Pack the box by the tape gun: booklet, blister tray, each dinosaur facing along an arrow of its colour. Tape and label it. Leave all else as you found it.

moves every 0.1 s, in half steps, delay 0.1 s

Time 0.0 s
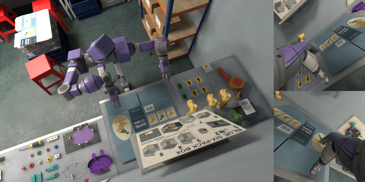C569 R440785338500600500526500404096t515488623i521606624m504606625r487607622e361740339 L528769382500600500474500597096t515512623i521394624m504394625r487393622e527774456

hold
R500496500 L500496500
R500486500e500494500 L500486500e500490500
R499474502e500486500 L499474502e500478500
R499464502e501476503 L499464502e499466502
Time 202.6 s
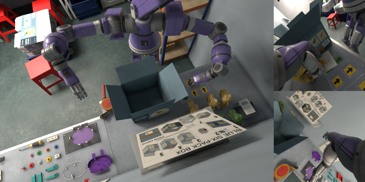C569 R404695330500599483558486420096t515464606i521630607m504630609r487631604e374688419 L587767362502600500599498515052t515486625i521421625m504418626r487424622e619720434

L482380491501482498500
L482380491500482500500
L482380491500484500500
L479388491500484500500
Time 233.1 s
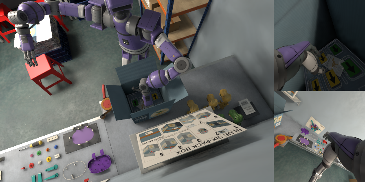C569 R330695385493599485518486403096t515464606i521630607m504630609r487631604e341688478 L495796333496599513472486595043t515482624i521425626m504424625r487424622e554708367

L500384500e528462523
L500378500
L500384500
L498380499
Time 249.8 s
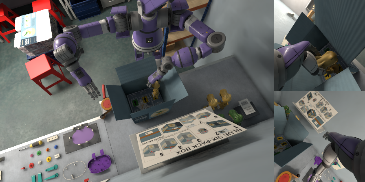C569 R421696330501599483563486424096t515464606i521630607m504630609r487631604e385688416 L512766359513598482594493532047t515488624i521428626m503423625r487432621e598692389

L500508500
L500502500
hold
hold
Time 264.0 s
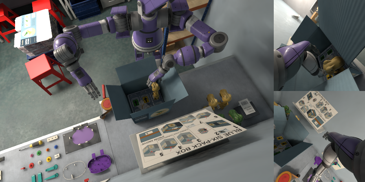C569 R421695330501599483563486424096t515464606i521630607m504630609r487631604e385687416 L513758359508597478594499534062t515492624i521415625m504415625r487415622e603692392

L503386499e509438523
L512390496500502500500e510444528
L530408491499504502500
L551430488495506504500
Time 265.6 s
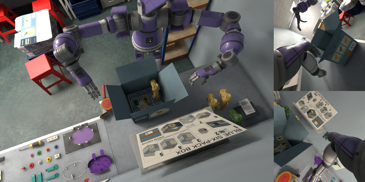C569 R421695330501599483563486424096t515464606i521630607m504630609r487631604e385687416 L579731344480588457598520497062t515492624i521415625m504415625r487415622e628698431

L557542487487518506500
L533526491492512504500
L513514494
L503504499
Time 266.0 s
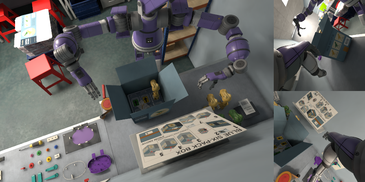C569 R421695330501599483563486424096t515464606i521630607m504630609r487631604e385687416 L592739341469582452595525481062t515492624i521415625m504415625r487415622e627702428

hold
L500500500
hold
B499504498
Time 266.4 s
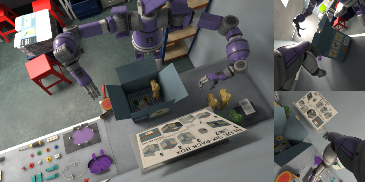C569 R421695330501599483563486424096t515464606i521630607m504630609r487631604e385687416 L592740341469582452595525481062t515492624i521415625m504415625r487415622e627702428

B498511496
B497518493
B497525490
B496529488
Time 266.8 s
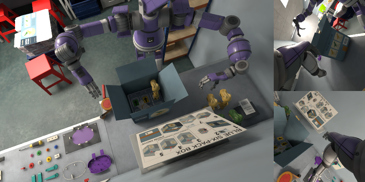C569 R423696332501599483562486423096t515464606i521630607m504630609r487631604e389687419 L595740341469582453595525480062t515492624i521415625m504415625r487415622e631702427

B495532488
B495532488
B495532487
B496530488
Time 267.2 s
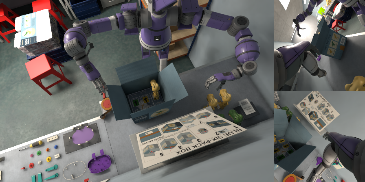C569 R432695338501599483560486421096t515464606i521630607m504630609r487631604e401687426 L604740340467582454594525477062t515492624i521415625m504415625r487415622e643702426

B496526490
B497520492
B498514494
B499507497
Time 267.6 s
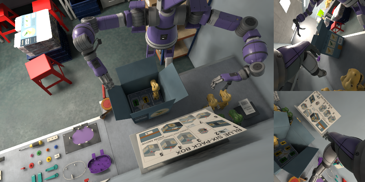C569 R441695343500599483557486419096t515464606i521630607m504630609r487631604e412687432 L613740340465582455593525474062t515492624i521415625m504415625r487415622e654702424

hold
hold
hold
hold
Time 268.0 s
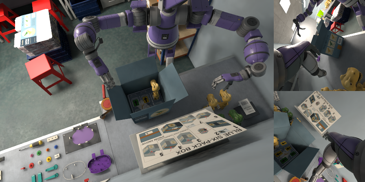C569 R441695343500599483557486419096t515464606i521630607m504630609r487631604e413687433 L613740339465582455593525473062t515492624i521415625m504415625r487415622e655702423

hold
hold
hold
L500502500
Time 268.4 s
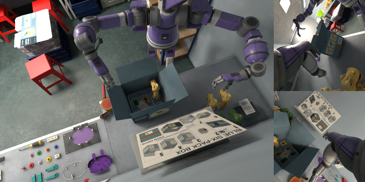C569 R441695344500599483557486419096t515464606i521630607m504630609r487631604e413687433 L613740339465582455593525473062t515492624i521415625m504415625r487415622e655702423

L510510499504494498500t500506500i500494500m500494500r500494500
L524520499507486493500t500508500i500492500m500492500r500491500
L540532501516478487500
L552544498523470484500
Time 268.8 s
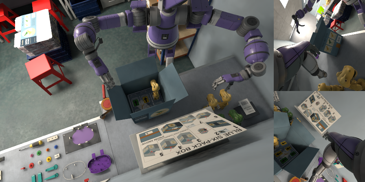C569 R441695343500599483557486419096t515464606i521630607m504630609r487631604e413687433 L617743339471585456595522481074t515498624i521408625m504409626r487408622e656702424

L565554496528464480500
L573558496532462478500m500499500
L571554495529466481500
L565550496524472485500
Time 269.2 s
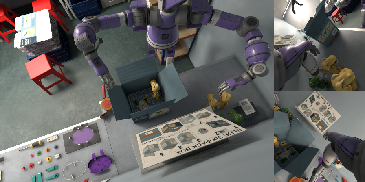C569 R441695344500599483557486419096t515464606i521630607m504630609r487631604e413687433 L632755339494596472599509510078t515500624i521407625m504407625r487406622e656702424

L550538497517480489500
L531524497510488492500
L516512498
hold
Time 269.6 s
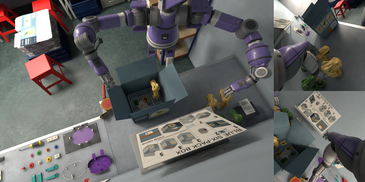C569 R441695344500599483557486419096t515464606i521630607m504630609r487631604e413687433 L642763339504598483597500524078t515500624i521407625m504407625r487406622e654704421

L500500500500500500500
hold
L500502500
L499512497e497496493
L499524494
L498536492
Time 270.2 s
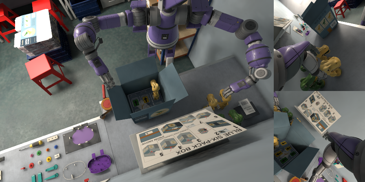C569 R441695344500599483557486419096t515464606i521630607m504630609r487631604e413687433 L643765339504598483597500524078t515500624i521407625m504407625r487406622e654704420

L498548492
L501548491
L503542492500500500500
L500536493
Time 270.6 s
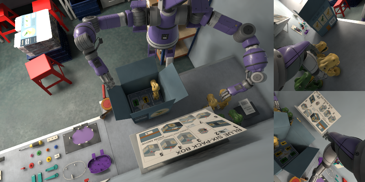C569 R441695343500599483557486419096t515464606i521630607m504630609r487631604e413687433 L643774337504598483597500524078t515500624i521407625m504407625r487406622e652707416

L501530496
L501518498
L501508498
hold
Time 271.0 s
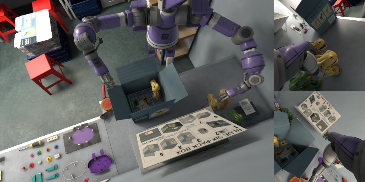C569 R441695343500599483557486419096t515464606i521630607m504630609r487631604e413687433 L643780336504599483597500524078t515500624i521407625m504407625r487406622e650710414

hold
hold
L500500500t500495500i500506500m500505500r500504500
hold
Lt500495500i500506500m500505500r500504500
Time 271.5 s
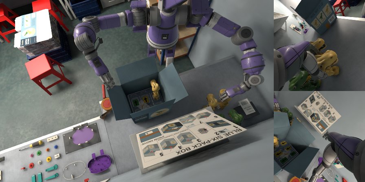C569 R441695344500599483557486419096t515464606i521630607m504630609r487631604e413687433 L643780336504598483597500524073t515498624i521410625m504409626r487408622e650710414

Lt500495500i500506500m500505500r500505500
Lt500495500i500506500m500505500
Lt500495500i500506500m500505500r500505500
Lt500495500i500506500m500505500r500505500
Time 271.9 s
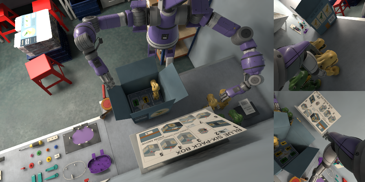C569 R441695344500599483557486419096t515464606i521630607m504630609r487631604e413687433 L643780336504598483597500524060t515492624i521418625m504415626r487413622e650710414

Lt500495500i500505500m500505500r500505500
Lt500496500i500505500m500505500r500505500
Lt500496500i500505500m500502500r500505500
Lt500501500i500504500m500500499r500505500
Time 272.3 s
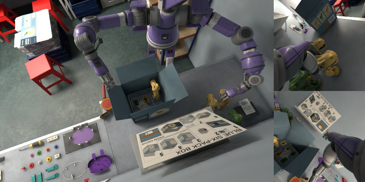C569 R441695344500599483557486419096t515464606i521630607m504630609r487631604e413687433 L643780336504598483597500524051t515488624i521424625m504420626r487419622e650710414

Lt499500500i500499500m500501499r500506500
Lt500492499i500503499m500503499r500506500
Lt501483498i500507499m500505499
Lt502478497i499511498m500507499
